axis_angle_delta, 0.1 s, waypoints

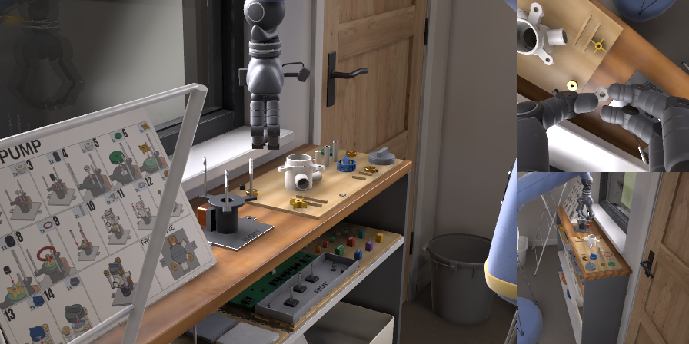R 639 81 1001, -1 -1 -100, -56 83 -1, 6, tips 0 -17 159, 15 15 161, -15 8 159. Camera -175 1274 1427, 54 -78 -32, -82 -57 0

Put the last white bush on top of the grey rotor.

position: 0.3 5.3 1.3; rotation: 0.02 -0.03 -1.00 19.2; gripper: 0.0; thumb: 0.0 0.3 -0.2; index: 0.0 -0.5 -0.2; middle: 0.0 0.0 0.0
